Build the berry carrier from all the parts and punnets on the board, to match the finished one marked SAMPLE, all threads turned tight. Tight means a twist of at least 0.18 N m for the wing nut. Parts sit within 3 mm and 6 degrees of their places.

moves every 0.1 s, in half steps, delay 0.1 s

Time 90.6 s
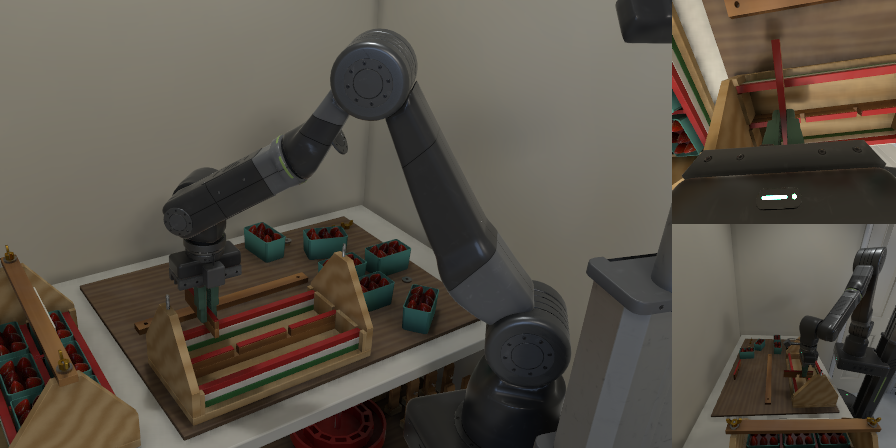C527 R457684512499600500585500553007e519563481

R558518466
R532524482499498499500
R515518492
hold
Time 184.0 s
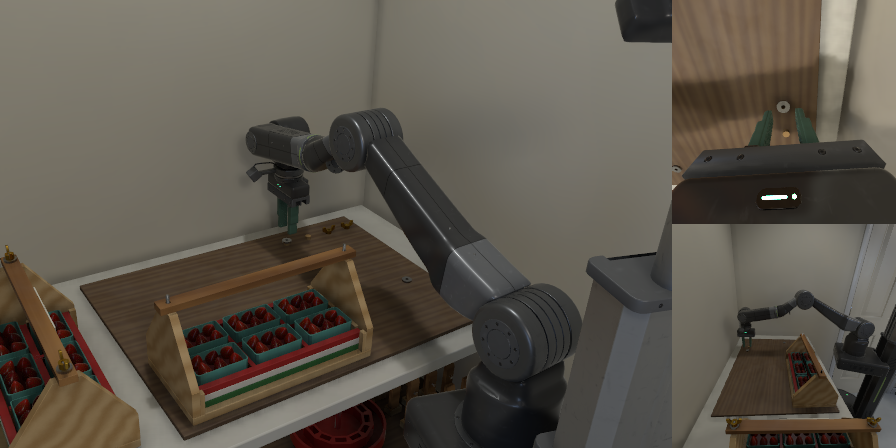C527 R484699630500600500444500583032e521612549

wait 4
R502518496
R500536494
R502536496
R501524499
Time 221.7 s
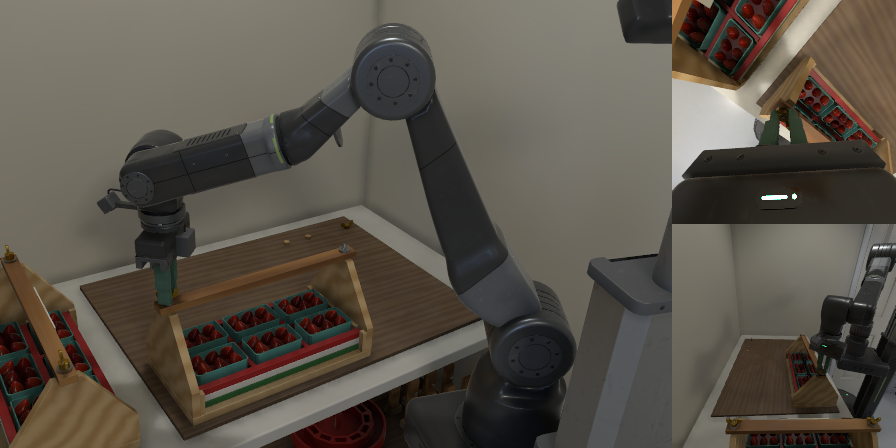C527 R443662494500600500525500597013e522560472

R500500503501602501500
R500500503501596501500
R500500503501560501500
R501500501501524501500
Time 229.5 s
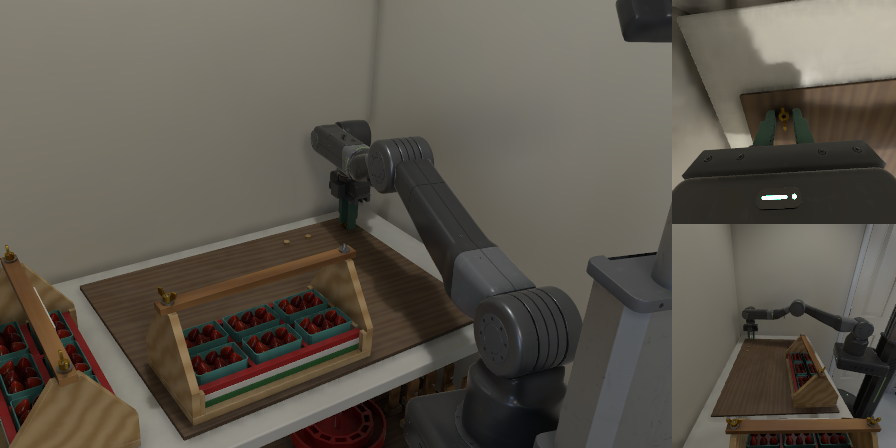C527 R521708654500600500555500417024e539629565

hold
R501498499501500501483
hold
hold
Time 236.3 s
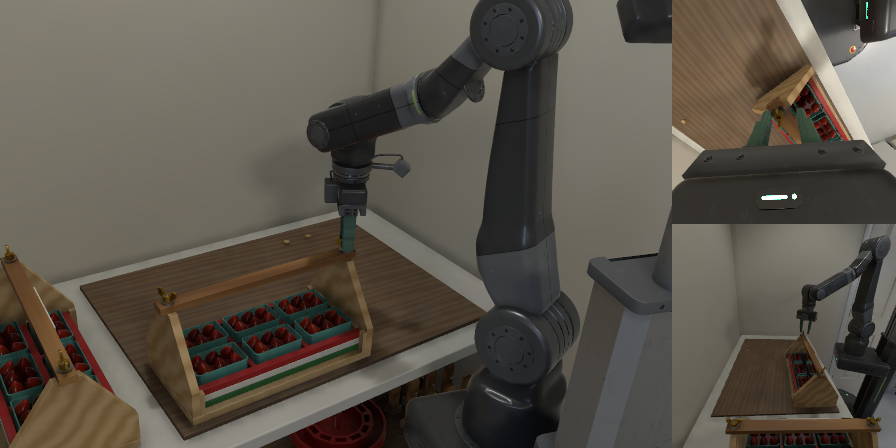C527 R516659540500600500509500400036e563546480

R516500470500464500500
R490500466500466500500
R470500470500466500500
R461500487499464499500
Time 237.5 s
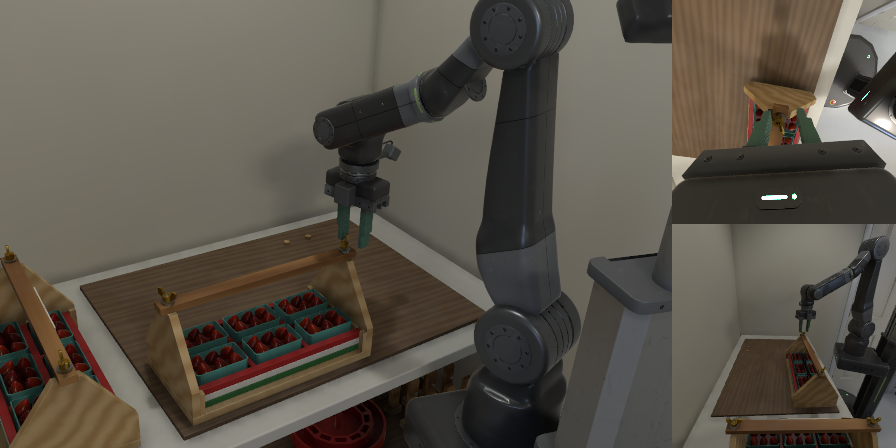C527 R519659543499600500578500438036e563547482

R519500467500466500500
R498498459500466500500
R481498461500466500500
R470500479499464499500
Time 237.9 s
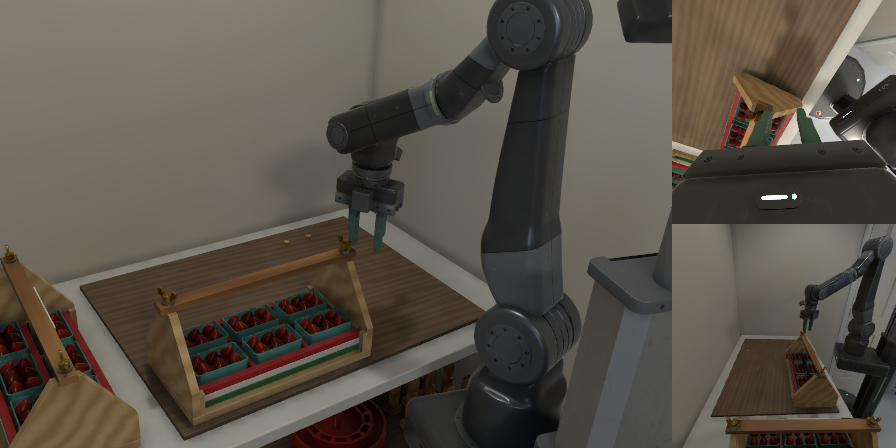C527 R523659538499600501592501460036e567546478

R466500501500464500500
R472500528500466500500
R482500546500466500500
R499500555500466500500
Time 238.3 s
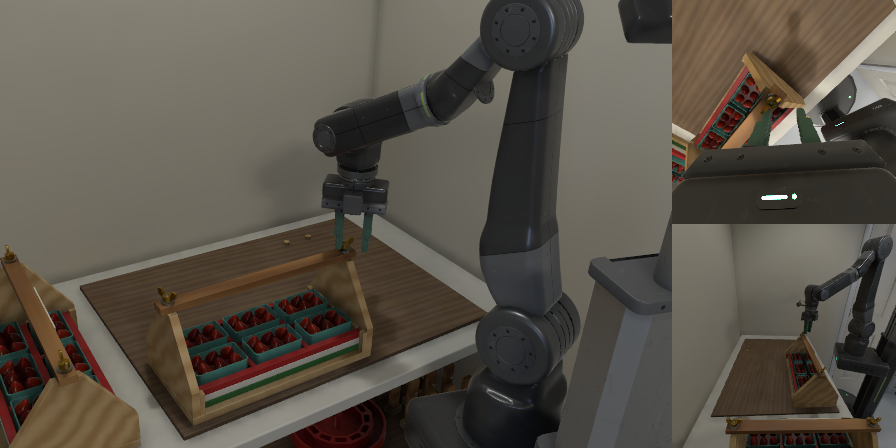C527 R516659538500600500599500487035e563546480

R514500555501466501500
R528500537501466501500
R535500512500466500500
R535500485500466500500
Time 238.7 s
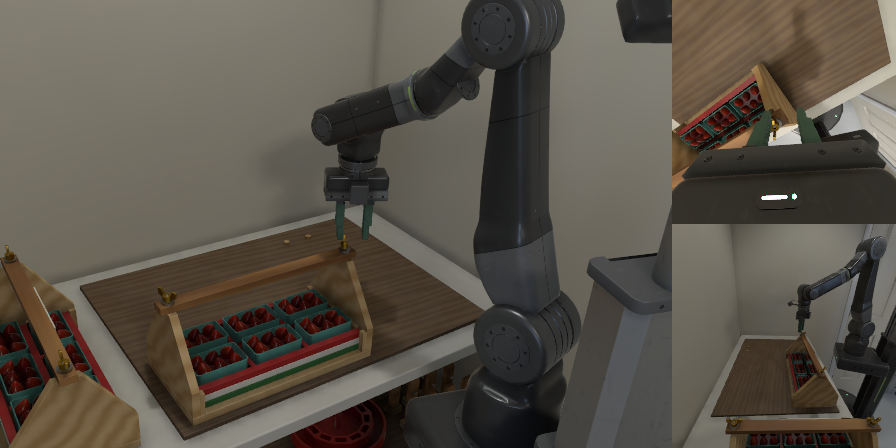C527 R518659548499600500599500514036e561547485

R529500466500464500500
R511498458501464499500
R493498460501466499500
R474500477500466500500
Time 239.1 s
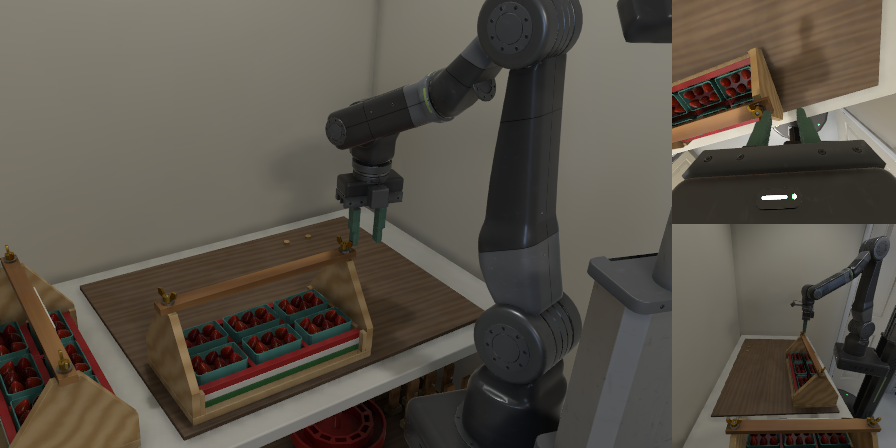C527 R523659543500600500592500540036e565546481

R462500500499466499500
R456500523499464499500
R460500539499464501500
R476500548500466503500
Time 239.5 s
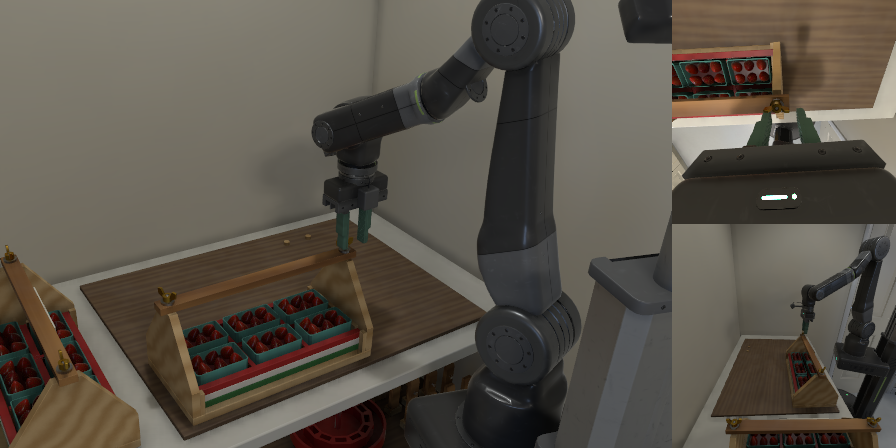C527 R516659542501600500578499563036e561547482

R498500545501466501500
R518500529500466500500
R533500513500466500500
R541500492503466500500
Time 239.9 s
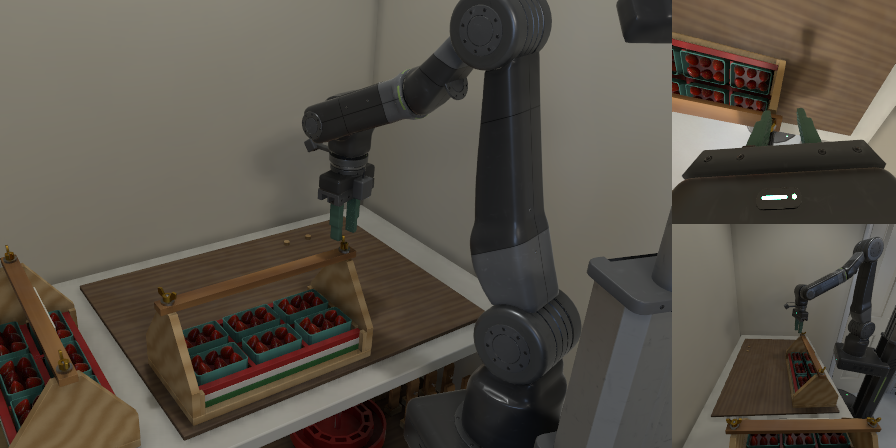C527 R514660551500600500558501581036e557549488

R539498475503466500500
R520498466500466500500
R496500466499464499500
R472500475499464499500
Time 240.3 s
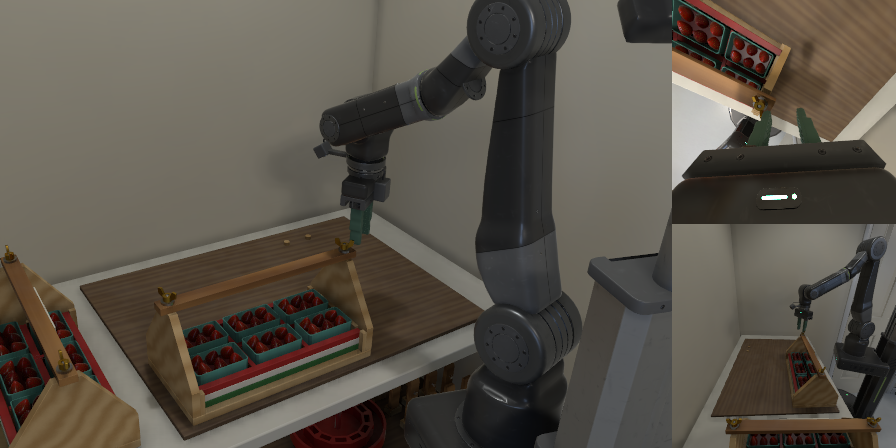C527 R521660547499600501535500594035e562547484

R457500485500468500500
R468508489500480500500
R485514487
R498510489
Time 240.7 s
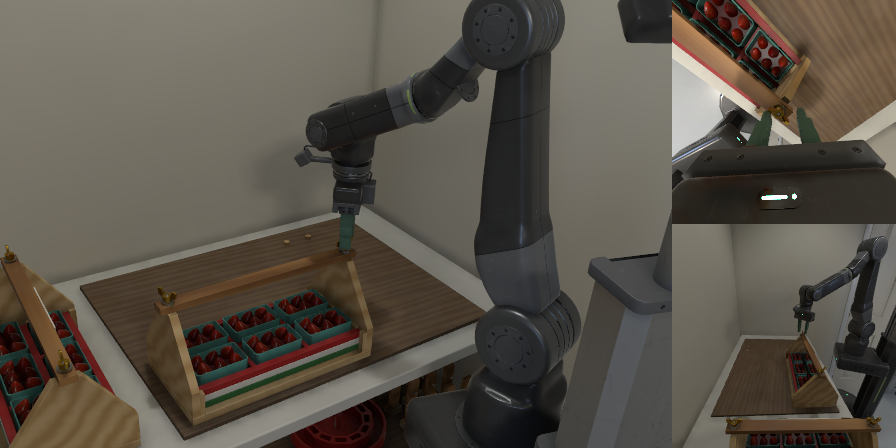C527 R514660544500600500513500599036e559547484

hold
hold
hold
R501500501500500500472
hold
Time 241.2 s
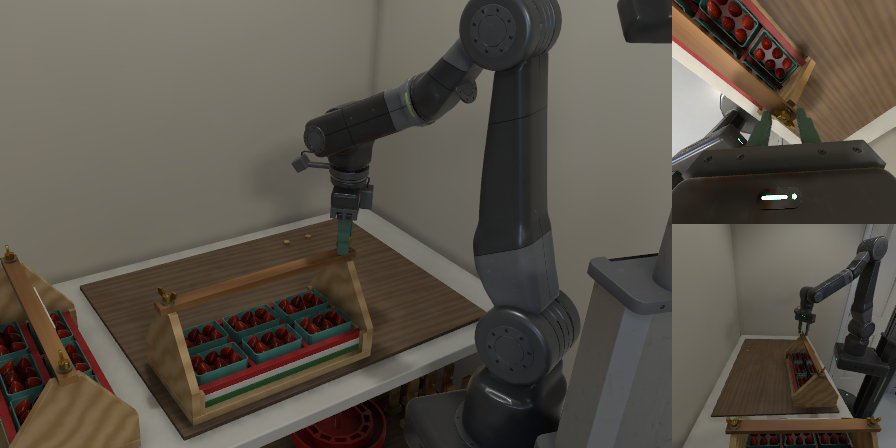C527 R514662542500600500513500599036e559547484

hold
R501498499
hold
hold
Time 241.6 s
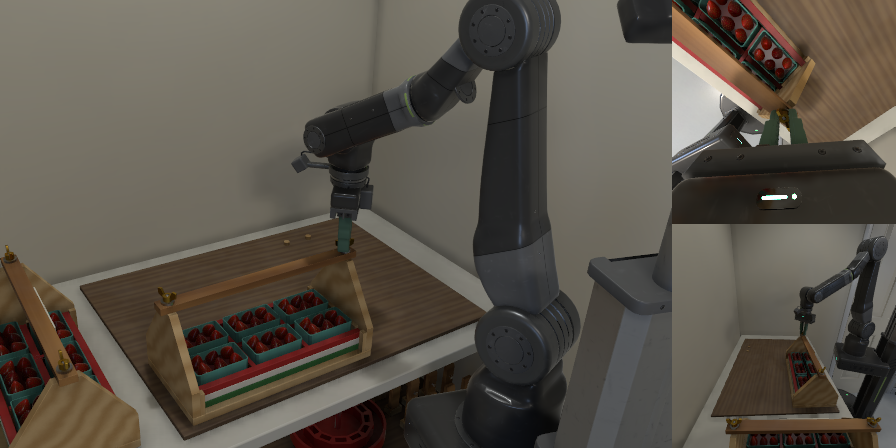C527 R514662542500600500513500599013e559547484

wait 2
R501498499500544500500
R501498499500586500500
R501498499500600500500
R501498499500600500500
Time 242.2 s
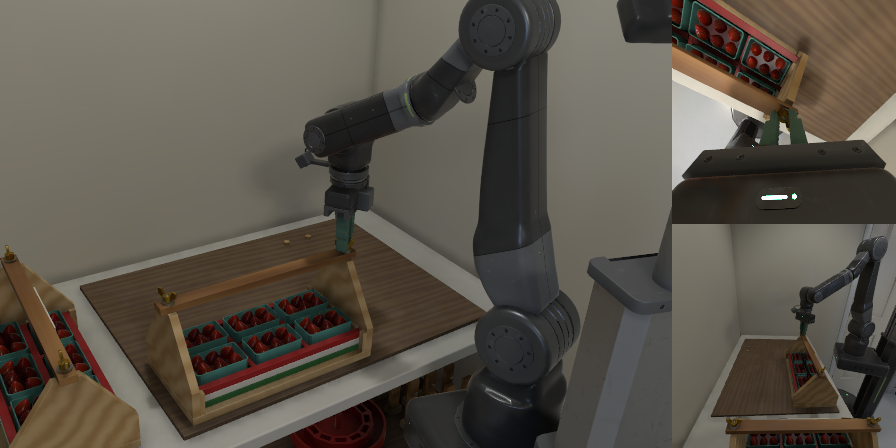C527 R514662542500600500544500590013e559547484

R501498499500600500500
R501498499500600500500
R501498499500600500500
R501498499501602501500
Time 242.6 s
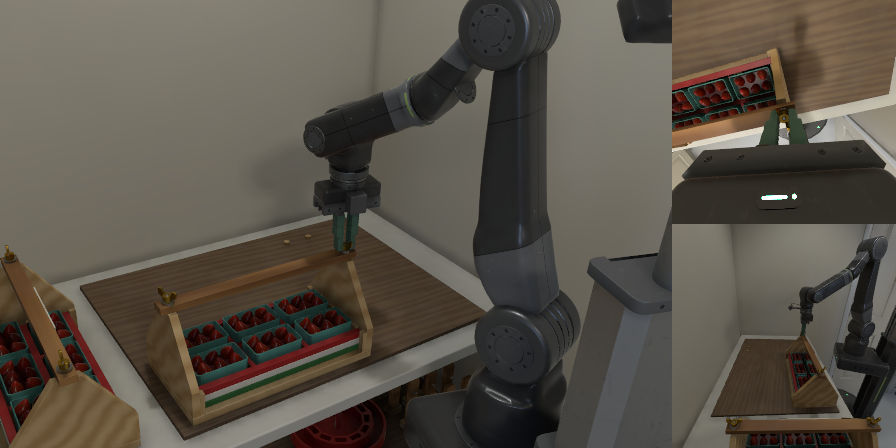C527 R514662542500600500594500534013e559547484

R501498499501602501500
R501498499500600500500
R500498497499600501500
R499498499501600501500
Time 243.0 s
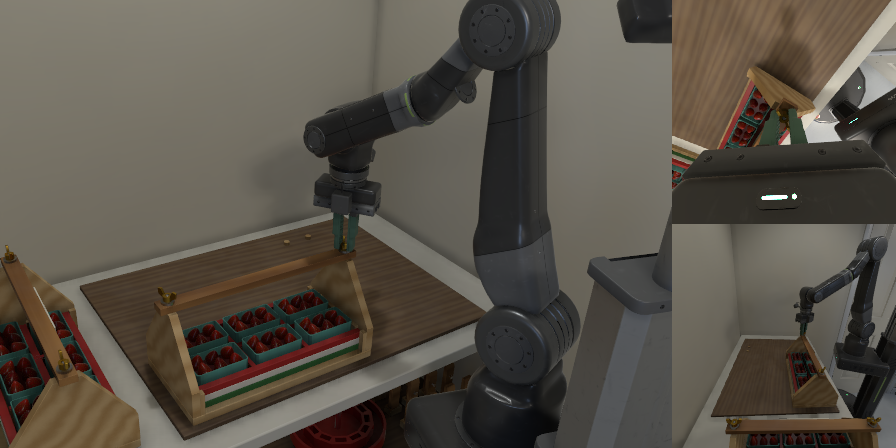C527 R514662542500600500591500458013e559547484

R499498499501600501500
R499498499500602503500
R499498499500602503500
R500498500501602501500
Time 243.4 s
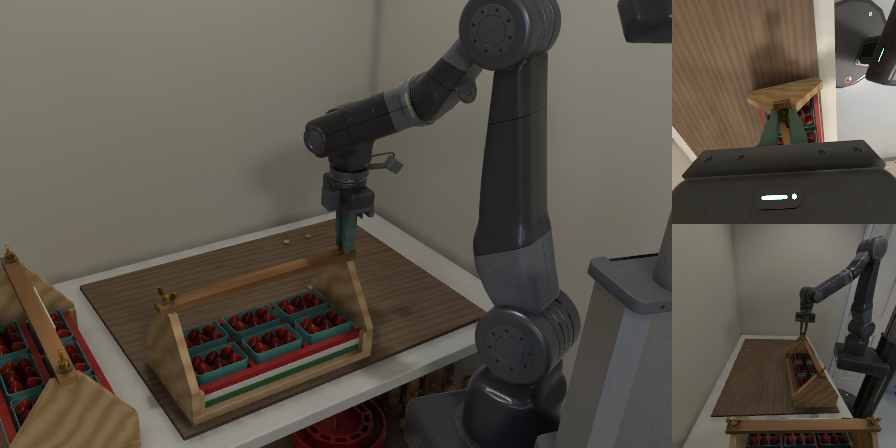C527 R514662542500600500536500407013e559547484

R500498500500602500500
R500498500500594500500
R500498500501560501500
R500498500501524501500
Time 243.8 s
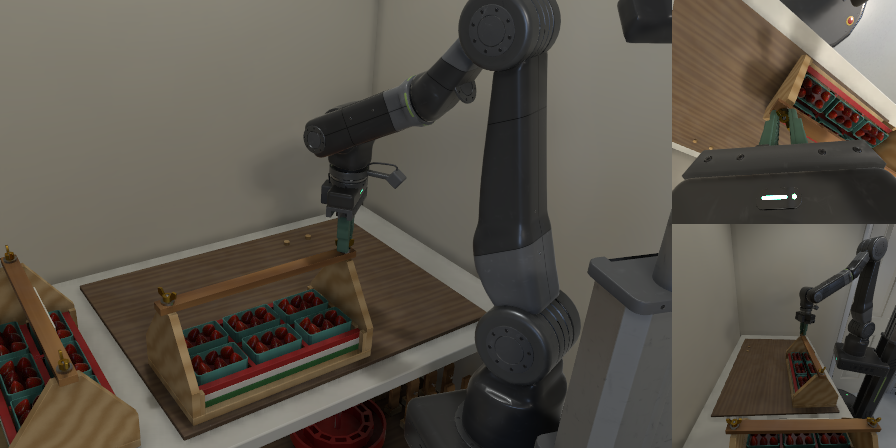C527 R514662542500600500464500407013e559547484

hold
hold
R500498500501504501511
hold
hold
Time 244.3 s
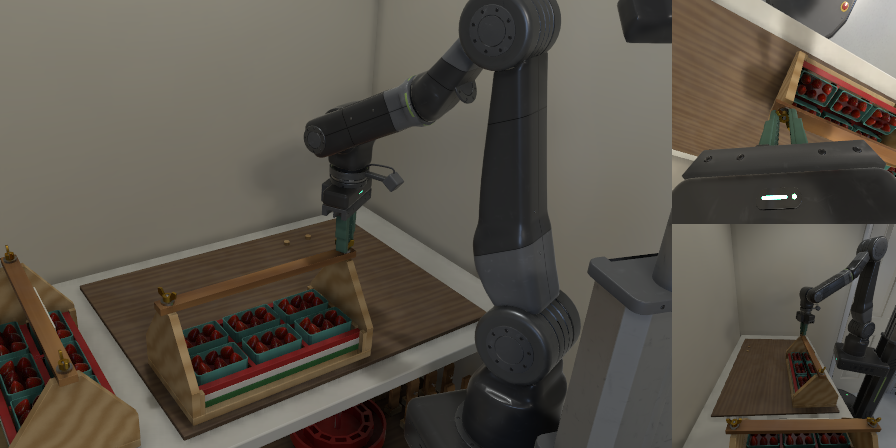C527 R514662542500600500456500410013e559547484

hold
R501500499500502500500
hold
hold
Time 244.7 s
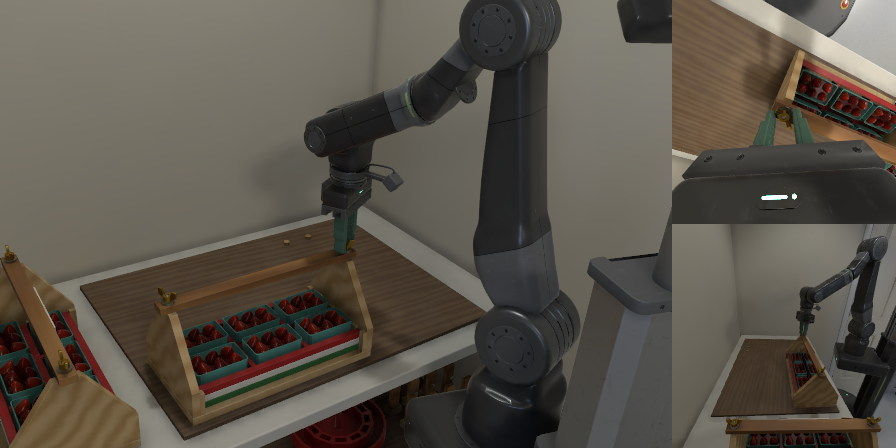C527 R514662542500600500455500411024e559547484

R501478499
R501456499500500500536
R506434495
R511422488
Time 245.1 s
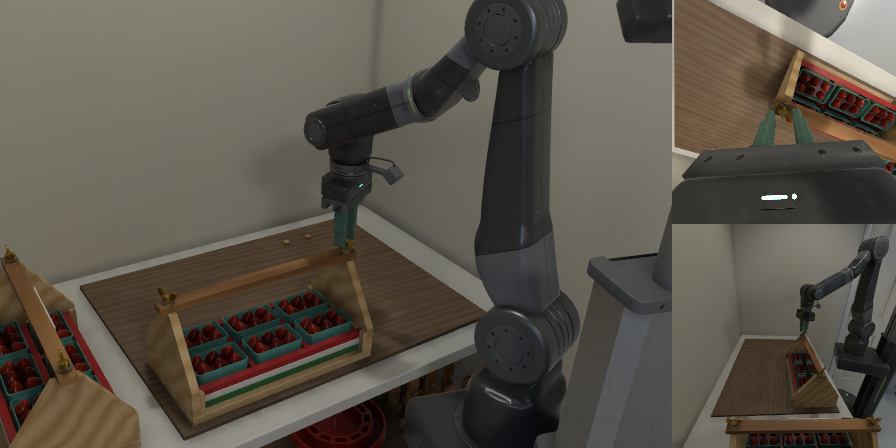C527 R514657542500600500455500411024e561547482

R518422473
R526428463
R529440460
R527456462
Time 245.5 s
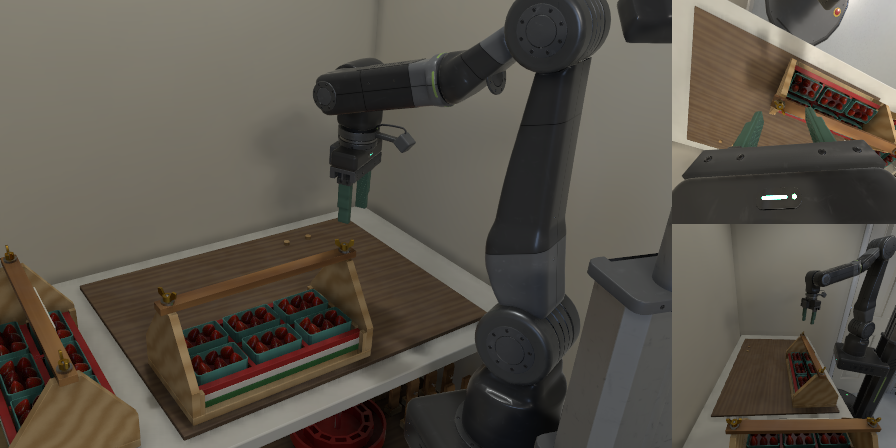C527 R517641537500600501455500411060e573545472

R517476477
R505492493
hold
hold
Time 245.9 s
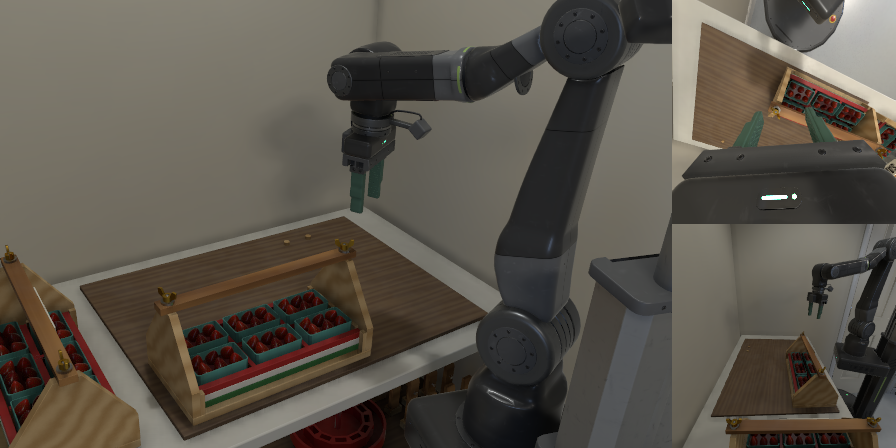C527 R521634532500600501455500411060e579544467

hold
hold
hold
hold
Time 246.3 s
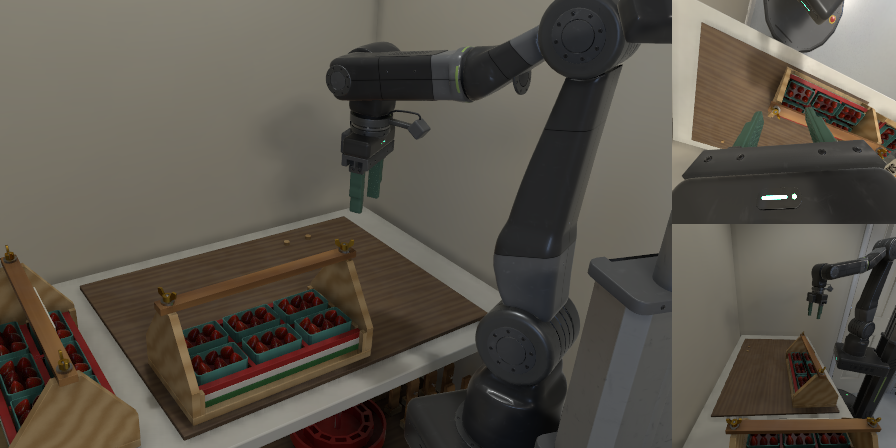C527 R521634532500600500455500411060e579544467

hold
hold
hold
hold
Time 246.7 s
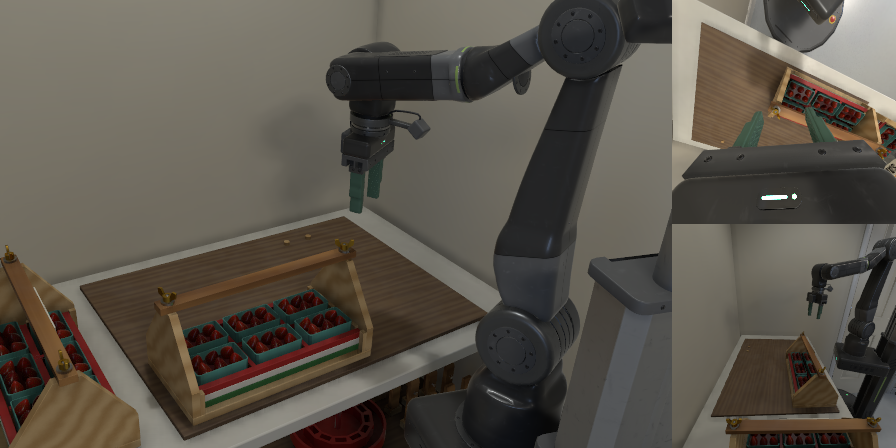C527 R521634532500600500455500411060e579544467

done
